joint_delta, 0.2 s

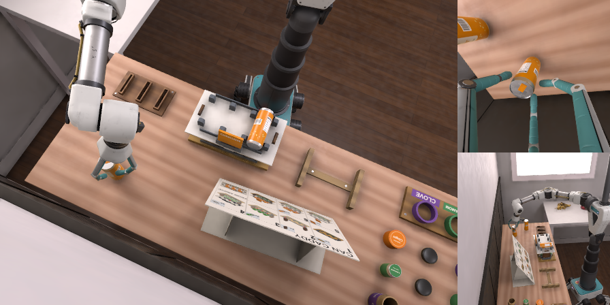R joints 88 54 -98 62 -106 74 161, 669 -506 106, 17 -30 -94, 85 52 -1, 53, tips 0 -59 200, 17 10 200, -17 10 199. Torso joints 426. Base. Camera 871 -183 991, -35 1 -94, -18 98 7

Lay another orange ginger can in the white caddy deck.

R470494499490494466509500t500499500i500500500m500500499 B500500500
